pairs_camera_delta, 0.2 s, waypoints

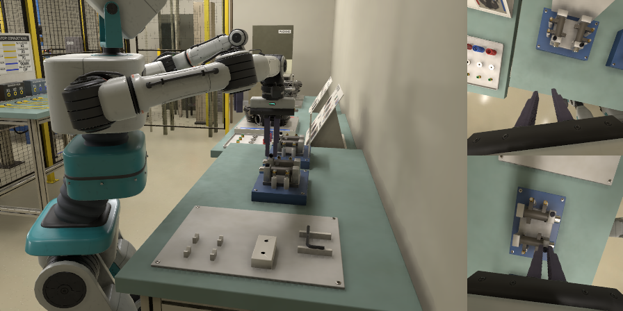R 114 -10 1225, 0 96 28, -99 -4 14, 12. L 18 -179 1531, 0 96 28, 17 28 -95, 34. Base. Camera 1282, 0 -96 -28

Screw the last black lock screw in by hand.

R: position x=+0 y=+0 z=+1 rotation rx=+0.2 ry=+27.0 rz=+7.3 grip=-12 | L: position x=+0 y=+0 z=+0 | base forward=+0 left=+0 turn_left=+0.0
